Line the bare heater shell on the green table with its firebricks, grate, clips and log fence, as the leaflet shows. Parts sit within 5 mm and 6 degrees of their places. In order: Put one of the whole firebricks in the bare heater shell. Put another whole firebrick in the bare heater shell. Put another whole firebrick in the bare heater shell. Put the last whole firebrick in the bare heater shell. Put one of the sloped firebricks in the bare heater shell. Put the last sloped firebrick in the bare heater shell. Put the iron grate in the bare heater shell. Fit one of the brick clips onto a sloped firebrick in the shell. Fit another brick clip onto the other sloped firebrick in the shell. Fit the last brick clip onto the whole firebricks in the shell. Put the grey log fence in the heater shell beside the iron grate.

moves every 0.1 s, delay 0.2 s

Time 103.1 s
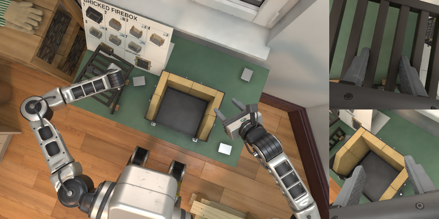C584 R548699275466572561587500549060e603677181 L426759316455585528554501584043e389693269

L516480493501508501500e502491502
L518480493501508501500e504491503
L520481492501508501500e505494503
L522482491501509500500e505496503
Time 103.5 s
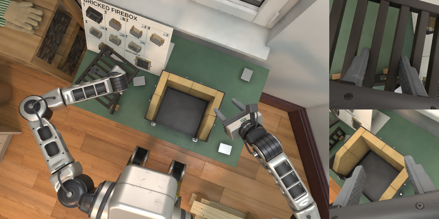C584 R548699275466572561587500549060e603677181 L434753314459585534564500577043e390691270

L524485490501511500500e507495504
L526487489501511501500e510494506
L528489488501511501500e513495506
L528491487501511500500e513497506
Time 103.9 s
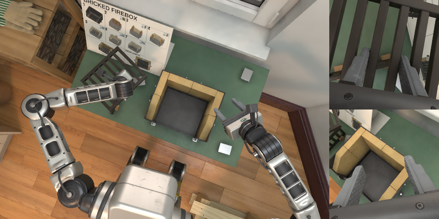C584 R548699275466572561587500549060e603677181 L442750310464585539574500567043e393689272

L529492488501512500500e512497506
L529493488501512500500e515498507
L529493487501511500500e516498506
L529493486501511500500e517498507
